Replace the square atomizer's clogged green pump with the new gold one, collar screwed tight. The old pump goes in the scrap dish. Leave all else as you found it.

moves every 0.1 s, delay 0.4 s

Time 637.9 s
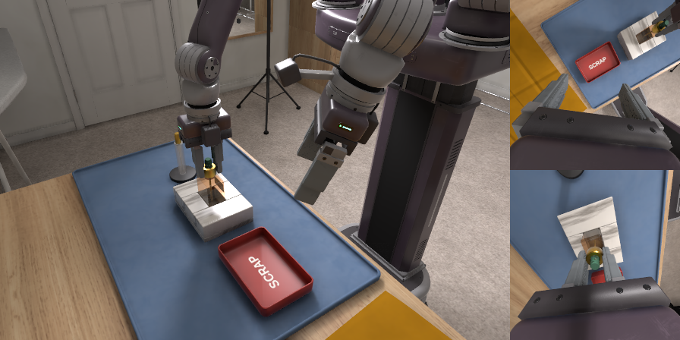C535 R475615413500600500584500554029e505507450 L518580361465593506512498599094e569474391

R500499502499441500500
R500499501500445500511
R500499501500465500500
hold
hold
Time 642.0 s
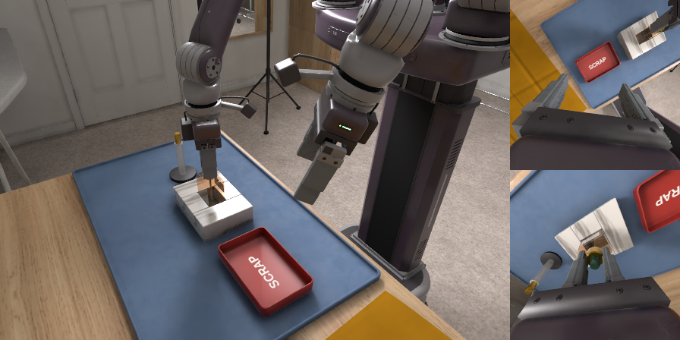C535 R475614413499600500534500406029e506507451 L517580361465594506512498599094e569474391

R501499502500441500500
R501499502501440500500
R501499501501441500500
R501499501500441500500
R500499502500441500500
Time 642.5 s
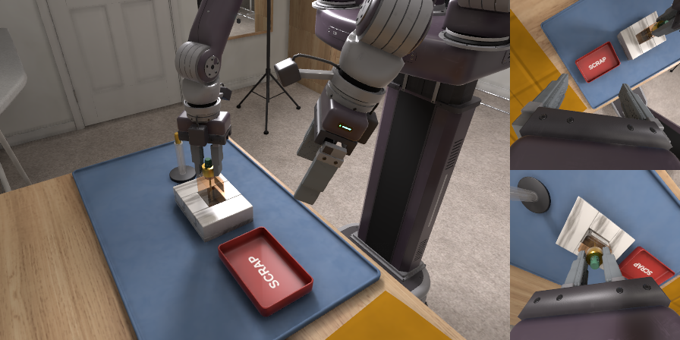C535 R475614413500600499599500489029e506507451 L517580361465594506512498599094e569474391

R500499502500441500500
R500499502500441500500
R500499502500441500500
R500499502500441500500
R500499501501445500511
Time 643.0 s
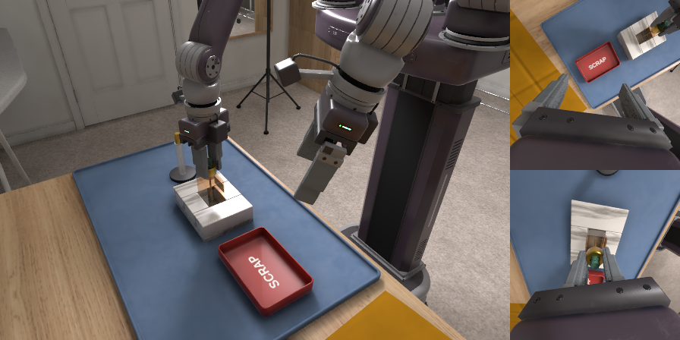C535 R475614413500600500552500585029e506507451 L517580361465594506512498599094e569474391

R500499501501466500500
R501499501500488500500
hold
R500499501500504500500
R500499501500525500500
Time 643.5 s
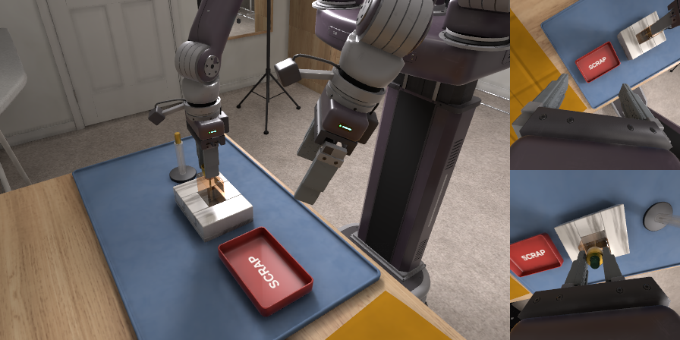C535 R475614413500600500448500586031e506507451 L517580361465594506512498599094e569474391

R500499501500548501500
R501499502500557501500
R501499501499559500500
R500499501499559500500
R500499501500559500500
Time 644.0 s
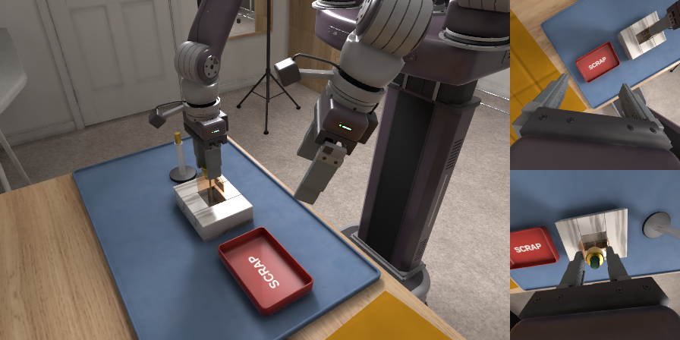C535 R475614413500600500453500588040e506507451 L517580361465594506512498599094e569474391

R500499501500559500500
R501499501500559500500
R501499501500559500500
R501499502500559500500
R500499502500559500500
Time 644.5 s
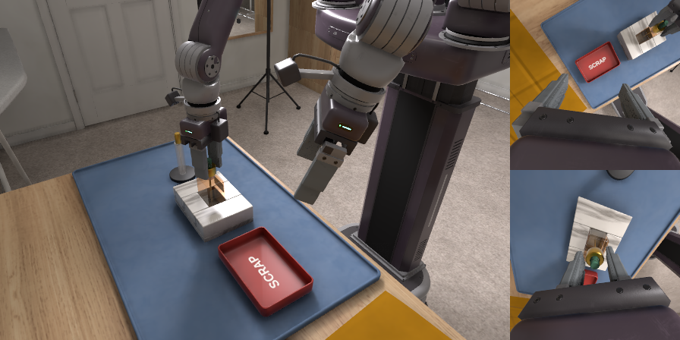C535 R475614413500600500558500582040e506507451 L517580361465594506512498599094e569474391

R500499501500559500500
R501500501500560500500
R501499501500559500500
R500499501499559500500
R500499501499559500500
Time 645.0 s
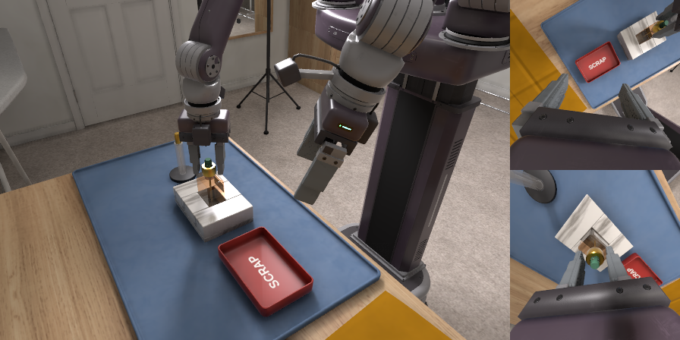C535 R475614413500600500599500484040e506507451 L517580361465594506512498599094e569474391

R501499501500559500500
R501499501500555500460
R500499501500534500500
R500499501500512500500
hold
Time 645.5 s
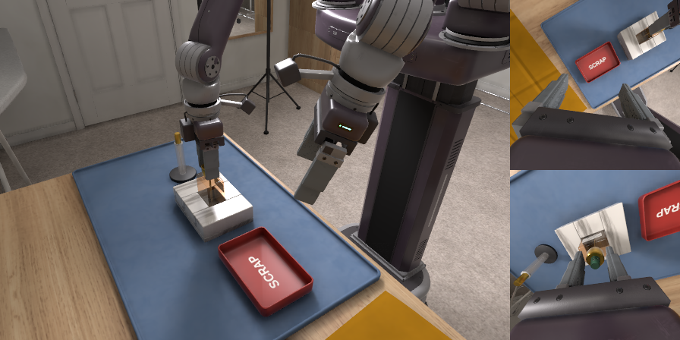C535 R475614413500600500528500404040e506507451 L517580361465594506512498599094e569474391

R500499502499496500500
R500499502499475500500
R500499501500452500500
R500499501500443500500
R500499501500441500500
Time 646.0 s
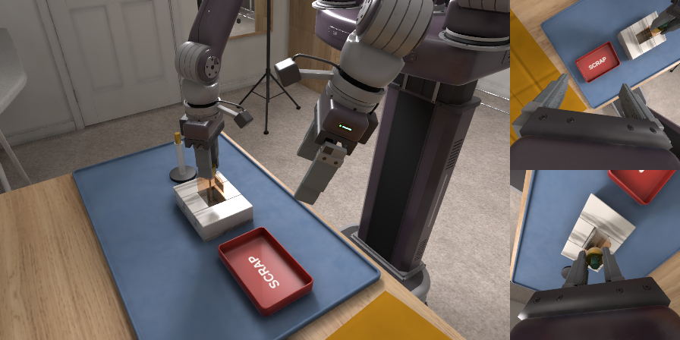C535 R475614413500600500475500403029e506508451 L517580361465594506512498599094e569474391

R501499501500441500500e498498498 Le499502499
R501499501500441500500
R501499501500441500500
R501499502500441500500
R501499502500441500500
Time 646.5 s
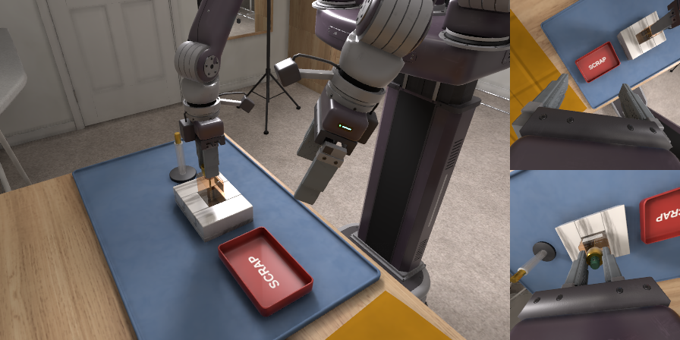C535 R475614413500600500554500416029e506508451 L517580361465594506512498599094e569474391

R501499501500440499500
R501499501500440499500
R501499502500441500500
R501499502500441500500
R501499501501441500500
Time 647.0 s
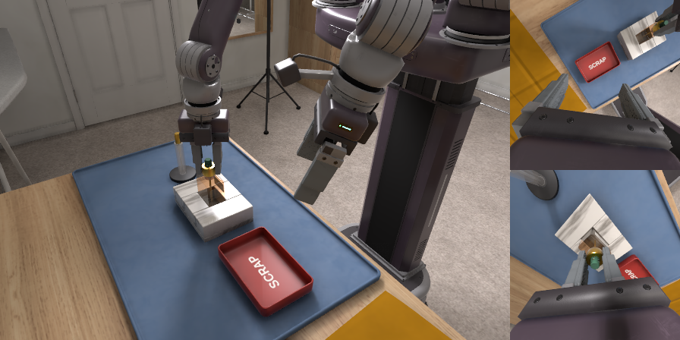C535 R475614413499600500599501511029e506506451 L517580361465594506512498599094e569474391

R500499501501441500500
R500498501500441500500
R501494501499441500500
R501491501499445500500
R500493502500465500500
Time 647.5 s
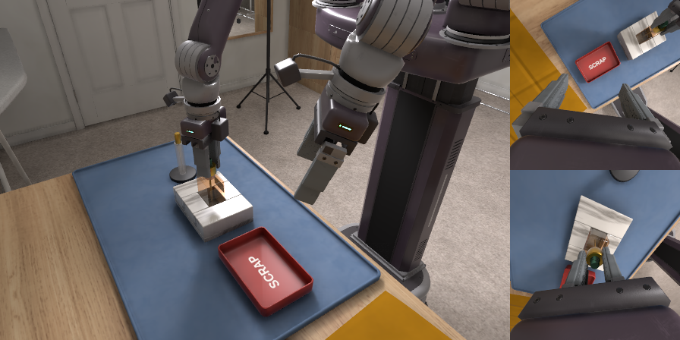C535 R475614413500600500533500595029e506507451 L517580361465594506512498599094e569474391

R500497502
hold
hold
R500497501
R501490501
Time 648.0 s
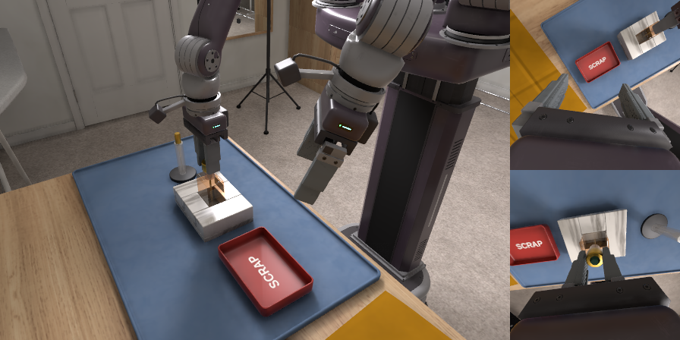C535 R475611413500600500441500581029e506505451 L517580361465594506512498599094e569474391

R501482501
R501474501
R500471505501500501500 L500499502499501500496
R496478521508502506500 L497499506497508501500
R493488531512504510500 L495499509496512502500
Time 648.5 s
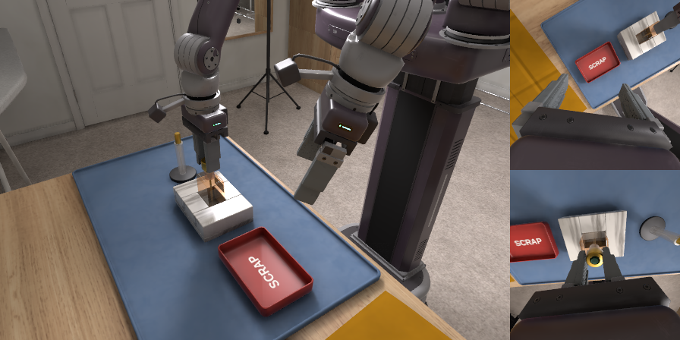C535 R475610413500600500440500580029e507503452 L517580361465594506512498599094e569474391

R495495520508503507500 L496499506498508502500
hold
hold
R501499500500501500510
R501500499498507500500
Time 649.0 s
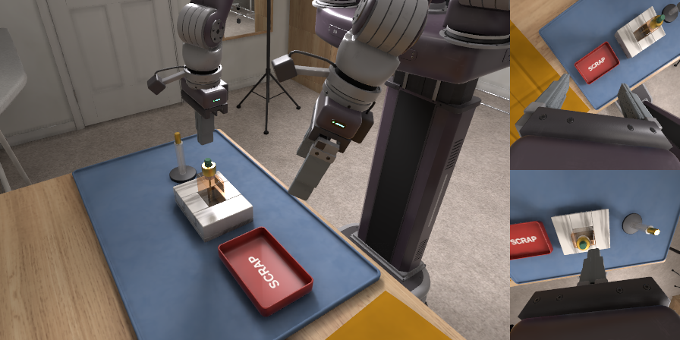C535 R474598420492599509443488581000e509493454 L516580363465593506522502598090e568474392

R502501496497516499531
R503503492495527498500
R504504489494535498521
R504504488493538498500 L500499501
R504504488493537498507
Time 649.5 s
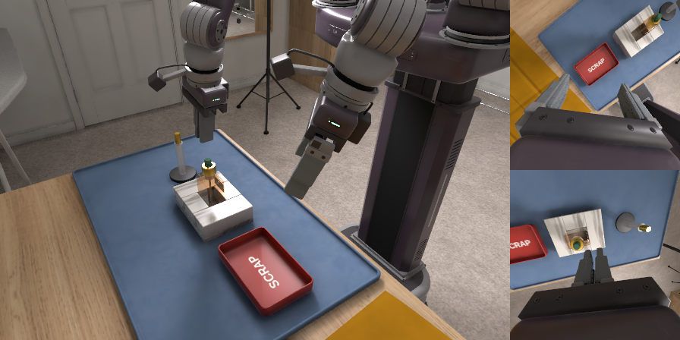C535 R473598421490599511447486584010e510493454 L516580363464593507524502597090e568474392

R503503491495528499500
R502501495497518499500
R501500498498509500500
R500499499499504500500
R501499500
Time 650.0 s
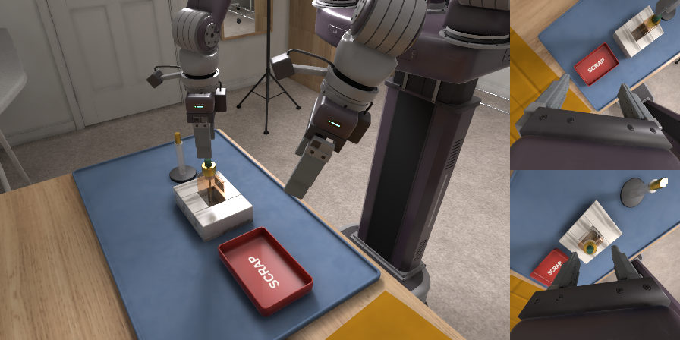C535 R475601415499600503507497600059e508497453 L516580363464593507524502597090e568474392

hold
hold
hold
R500506502499500500497
R500513502499500500489
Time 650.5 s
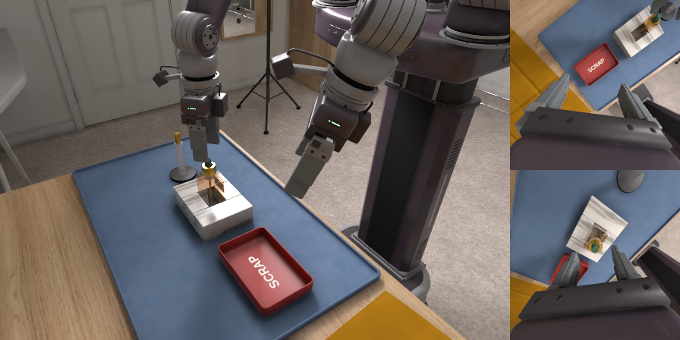C535 R476601413500600501525499597059e508498453 L516580363464593507524502597090e568474392

R500521502500500500500
R500524501500500500496
R501521501
R501514502
R501507502
R500502501500500501460
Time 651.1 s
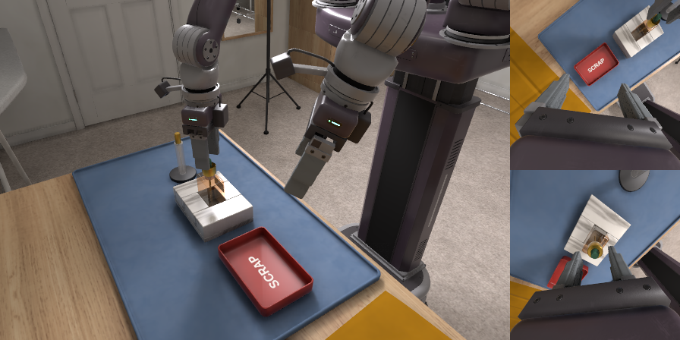C535 R475609413500600500525500597044e507502452 L516580363464593507524502597090e568474392

R500499501500500501460
R501499501500500500490
R500499501500500500490
R500499501500496500490
R501499501499475500500
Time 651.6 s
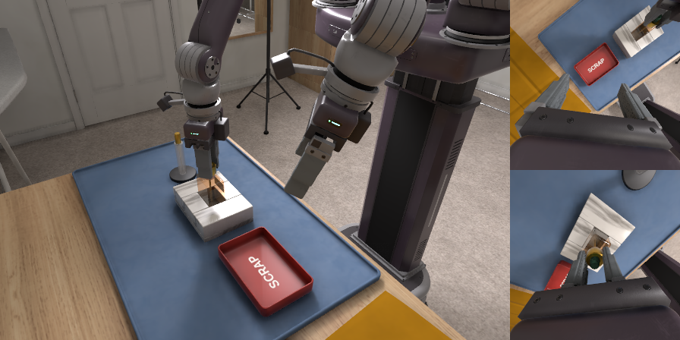C535 R475614413500600500525500597030e506508451 L516580363464593507524502597090e568474392

R501498501500453500500
R500494501500442500500
R500491501500444500500
R500491501500465500500
R501494501500488500500
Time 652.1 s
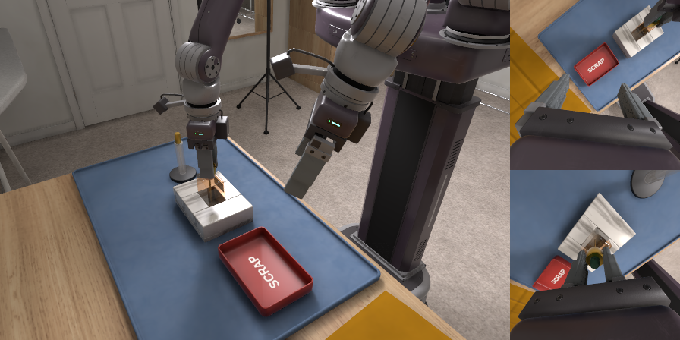C535 R476614413500600500499500600030e506507451 L516580363464593507524502597090e568474392

R501498502500498500490
R501499501500500500490
R501499501500500500490
hold
hold
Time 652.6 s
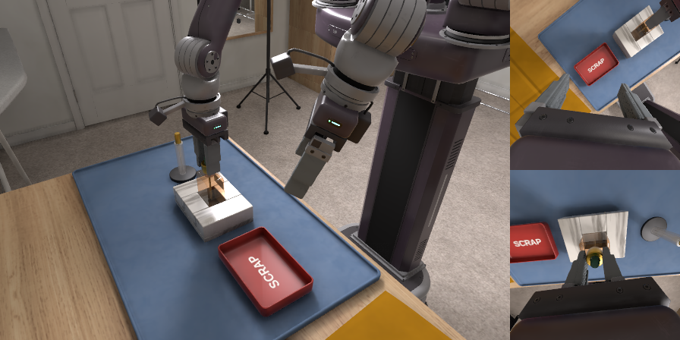C535 R475612413500600500440500580029e507506451 L516580363464593507524502597090e568474392

R500502502
R500505502500500500511
R501503501
R501500501
hold
R500499501500504500500
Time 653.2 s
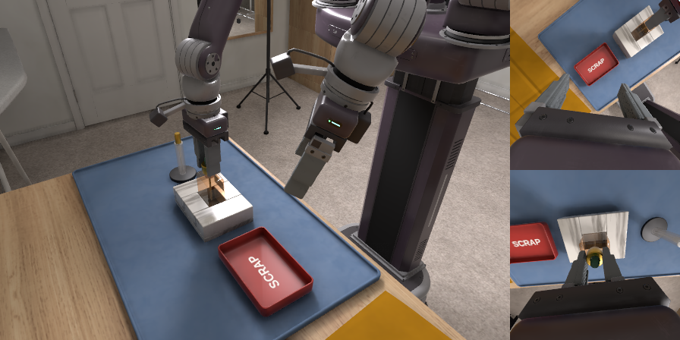C535 R475613413500600500439500580029e507506451 L516580363464593507524502597090e568474392

R500499501500525500500
R501500502500548500500
R501500502499557500500
R500499501499559500500
R500499501500559500500
R501499501500559500500
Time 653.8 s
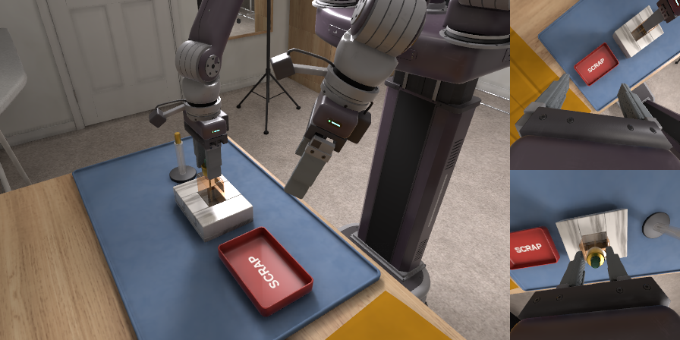C535 R475614413500600500453499588040e506507451 L516580363464593507524502597090e568474392

R501499501500560500500
R501499501500559500500
R501500501500559500500
R500499501500560500500
R500499502500559500500
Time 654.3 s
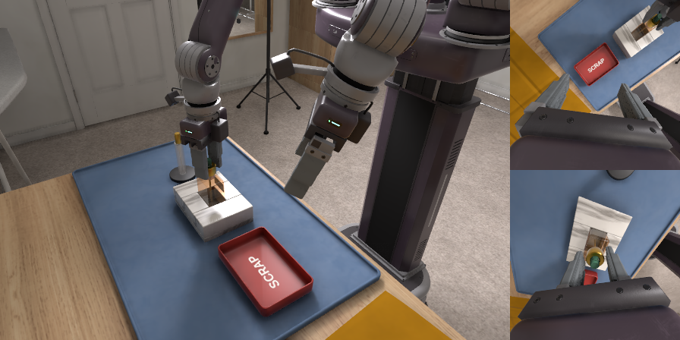C535 R475614413500600500548500588040e506507451 L516580363464593507524502597090e568474392

R500499501500559500500
R501500501500559500500
R501500501500559500500
R501499501500560500500
R500499501499555500460
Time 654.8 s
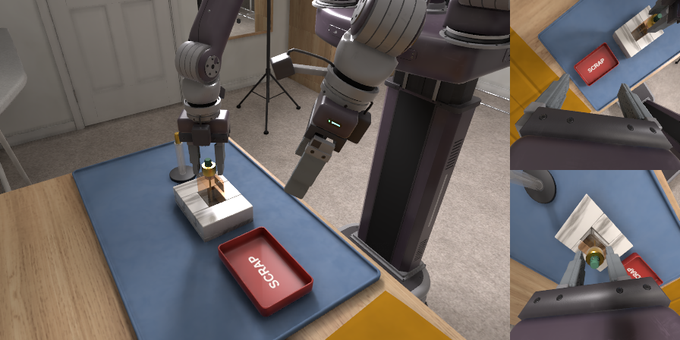C535 R475614413500600500599500483040e506507451 L516580363464593507524502597090e568474392

R500499501499534500500
R501499502500512500500
hold
R501499501500496500500
R501499501500475500500
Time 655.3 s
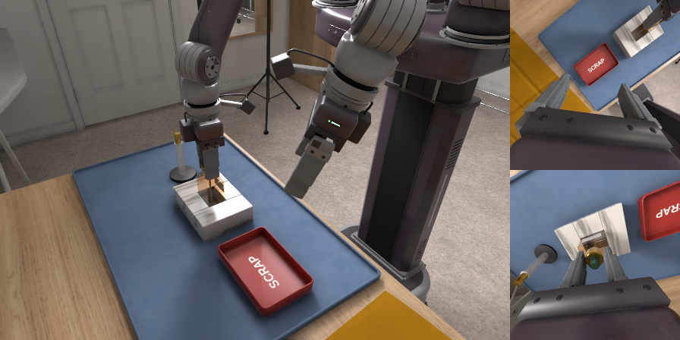C535 R475614413500600500530500404030e506508451 L516580363464593507524502597090e568474392

R501499502500452500500
R501499502500442500500
R500499501500441500500
R500498500500440500500
R500498500500439500500
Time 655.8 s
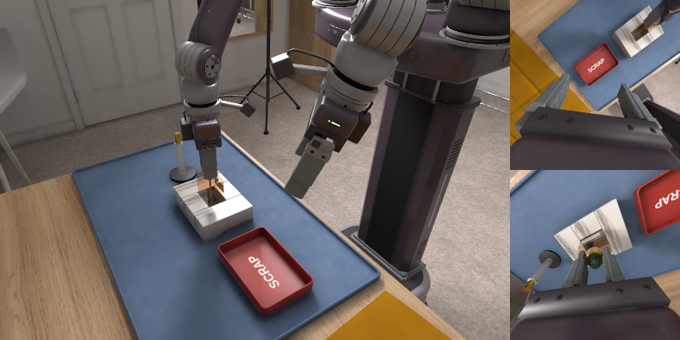C535 R475614413500600500534500406030e506508451 L516580363464593507524502597090e568474392

R500498501500441500500
R501499501500440500500
R501499501500439500500
R501499502500440500500
R501499502500440500500
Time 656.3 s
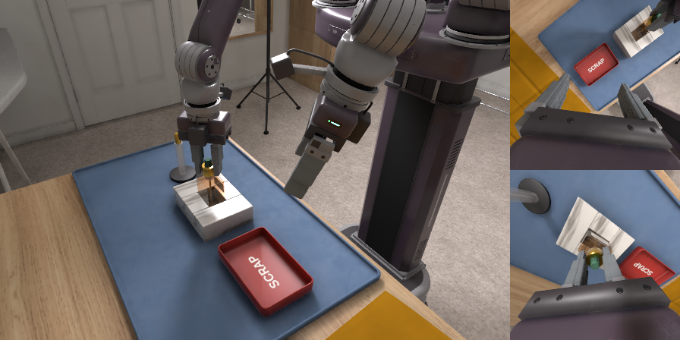C535 R475614413500600500599500488030e506508451 L516580363464593507524502597090e568474392

R501499501500439499500
R501498501500440499500
R500498502500440500500
R500499502500440500500
R501498501500444500500
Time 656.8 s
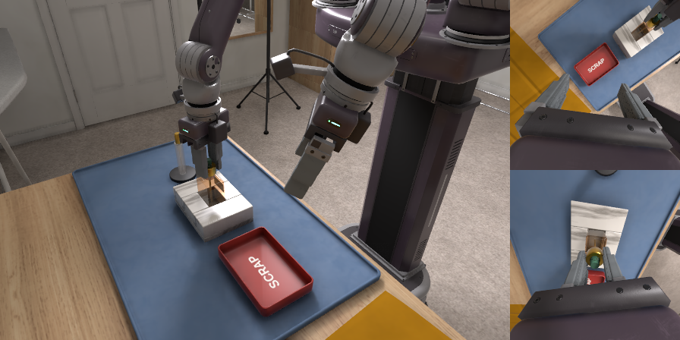C535 R475614413499600500554500584029e507508451 L516580363464593507524502597090e568474392

R501495501500464500500
R500491501500487500500
R500492501
hold
hold
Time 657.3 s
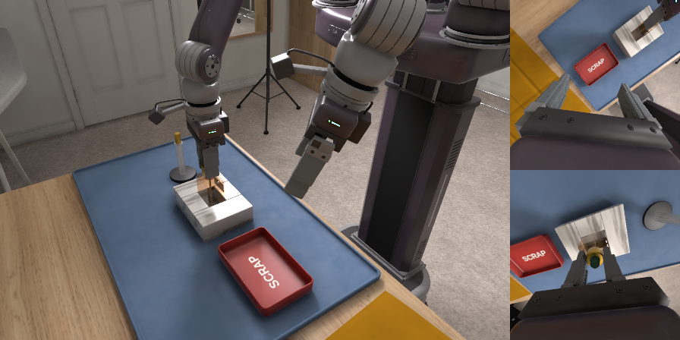C535 R476614413500600500449500586030e507507451 L516580363464593507524502597090e568474392

R500504501
R501509501500504500500
R501506501500525500500
R501502501499547500500
R500502501500558500500
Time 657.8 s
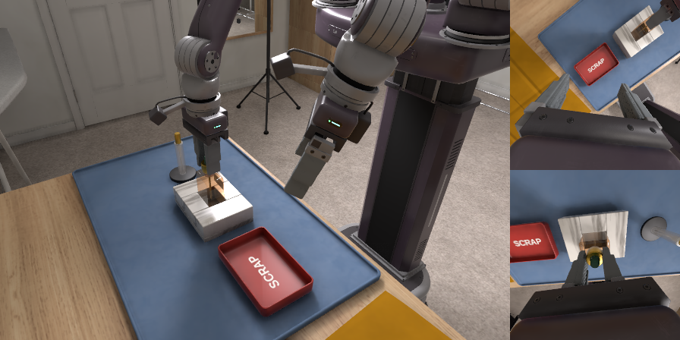C535 R475612413500600500440500580029e507506452 L516580363464593507524502597090e568474392

R500502501500560500500
R501502501500560501500
R501502501500559500500
R500502501500560500500
R501502502500560500500
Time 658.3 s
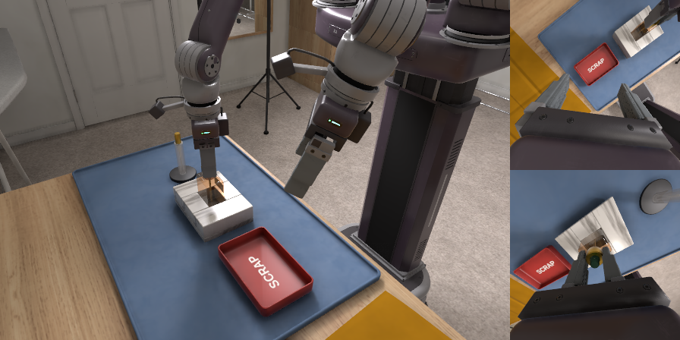C535 R475614413500600500494500600029e506508451 L516580363464593507524502597090e568474392

R501502502500561500500
R501502502500560500500
R501502502500560500500
R501502502500560500500
R501502502500560500500
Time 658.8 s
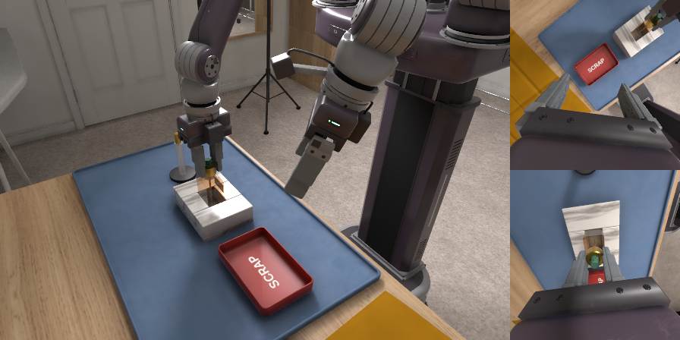C535 R475614413500600500587500549029e506508451 L516580363464593507524502597090e568474392

R501502502500555500511
R501502502500535500500
R501501501500513500500
hold
R501499501500504500500
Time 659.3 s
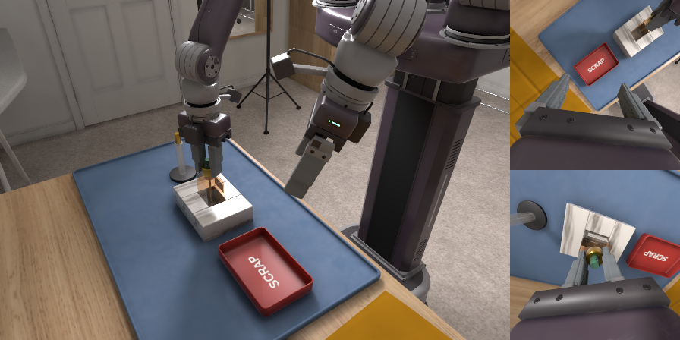C535 R475614413500600500582500442029e506508451 L516580363464593507524502597090e568474392

R500499501500525500500
R500499501500547500500e498499498 Le499502499
R500499501500557500500
R501499501500559500500
R501499501500559500500
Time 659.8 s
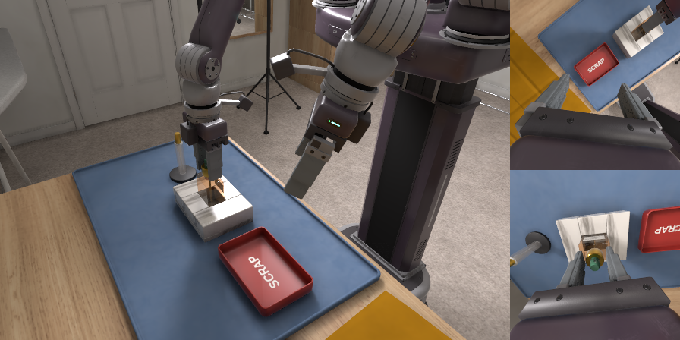C535 R476615413500600500558500419040e507509451 L516580363464593507524502597090e568474392

R501498501500559501500
R500498502500559501500
R500499501499555500460
R500499501499535500500
hold
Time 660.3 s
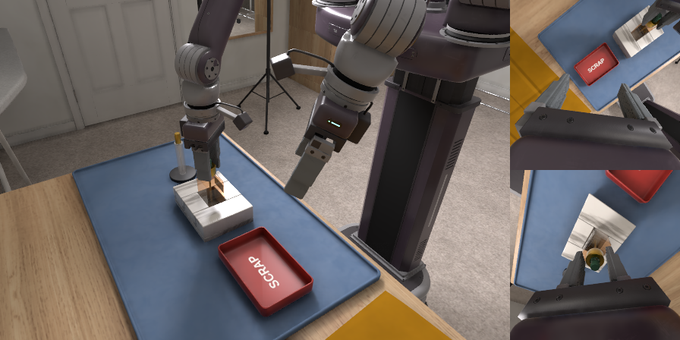C535 R475615413500600501461501408040e506508451 L516580363464593507524502597090e568474392

hold
R501499501500496500500
R501499501500475500500
R500499501500452501500
R500499501500442500500
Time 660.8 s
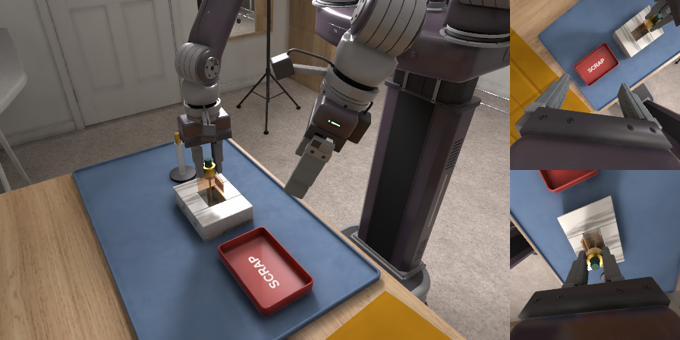C535 R475615413500600500408500460029e506508451 L516580363464593507524502597090e568474392

R500499501500442500500
R500499501499441500500
R500499501499440500500
R500499501500441500500
R500499501500441500500
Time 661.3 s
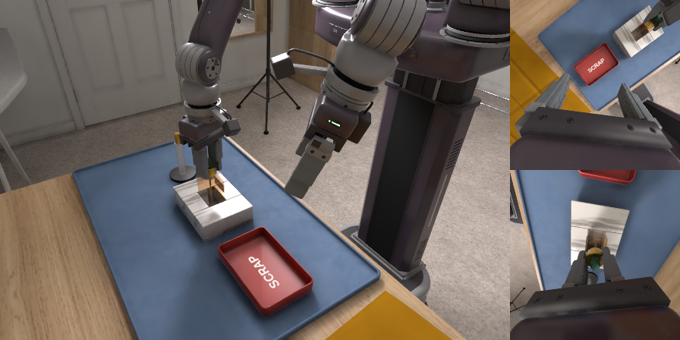C535 R476614413500600500447501415029e506508451 L516580363464593507524502597090e568474392

R500499501500440500500
R501499501499441500500
R501499501499441500500
R501499501500441500500
R500499501500440500500
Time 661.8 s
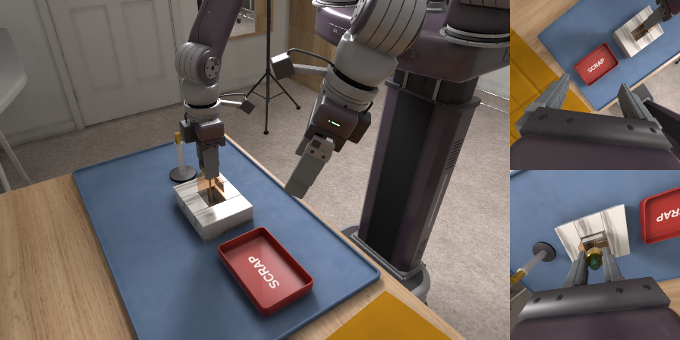C535 R475614413500600500553500415029e506508451 L516580363464593507524502597090e568474392

R501498501500440500500
R501497501500441500500
R501496501500441500500
R500496501500441500500
R500496501500441500500
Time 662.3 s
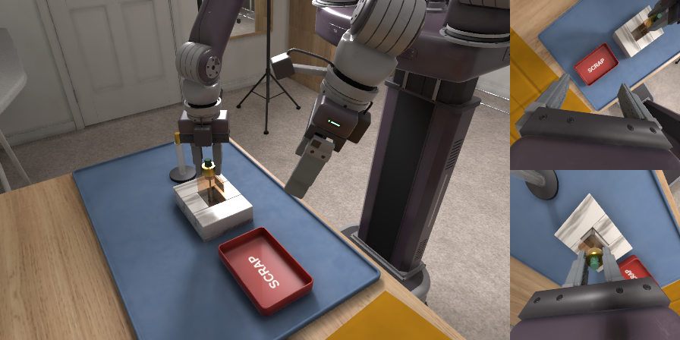C535 R475614413500600500599500512029e506508451 L516580363464593507524502597090e568474392

R500496501500440500500
R501497501500441500500
R501497501500441500500
R500496501500445500500
R500497501500466500500
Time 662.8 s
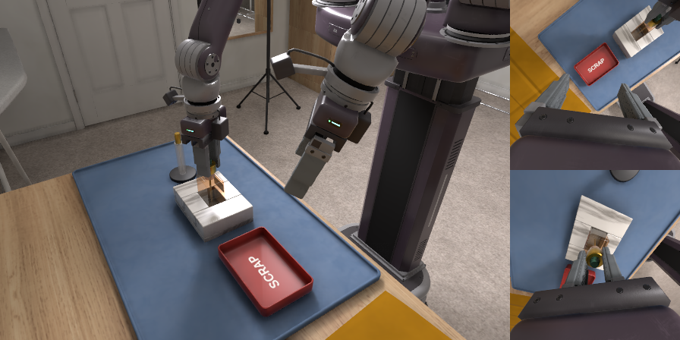C535 R475613413500600500532500595029e506507451 L516580363464593507524502597090e568474392

R501498502500488500500
R501499502
hold
R500498501
R500491501
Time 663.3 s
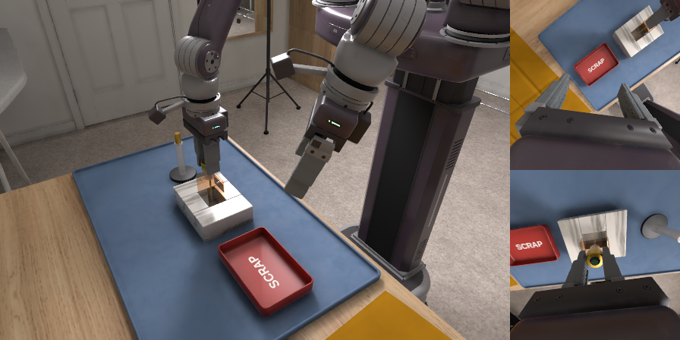C535 R475612413500600500441500581029e507506451 L516580363464593507524502597090e568474392

R501482501
R501474502
R500470505501500501500
R495477520508503506500
R491487538515505513500 L500499502499501500496
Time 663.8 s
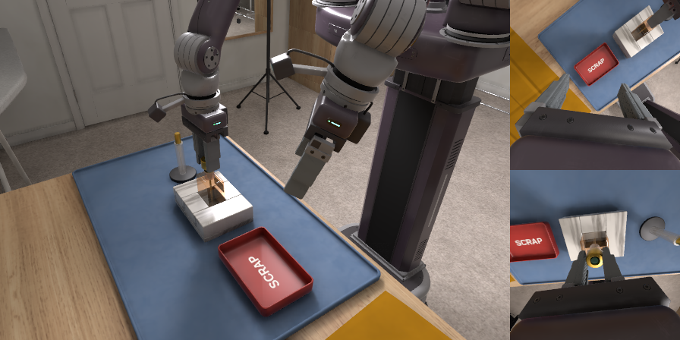C535 R475609413500600500440500580029e507505452 L516580363464593507524502597090e568474392

R487496553519506520500 L497499506497507501500
R484502562519506524500 L493499510495516503492
R484507565517504524500 L488499517491526505500
R484511563513502522500 L483500523488535507492
R485517561508501519500 L480500525486540508500
